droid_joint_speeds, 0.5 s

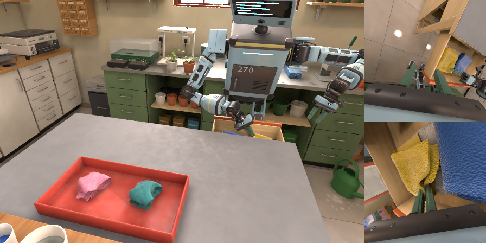R joints 48 28 -72 110 45 -50 71, 314 40 719, 5 66 -75, -4 -75 -67, 6. L joints 123 93 -119 133 -92 58 -133, 335 339 884, 13 -35 -93, 16 -92 36, 46. Torso joints 436. Base. Camera 1543 -146 1476, -85 -18 -50, -22 98 2

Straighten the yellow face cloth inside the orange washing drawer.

[0.10, 0.00, -0.01, 0.00, 0.23, 0.01, -0.18, 0.94, 0.00, 0.00, 0.00, 0.00, 0.00, 0.00, 0.00, 0.58, 0.000, 0.000, 0.000, 0.000]
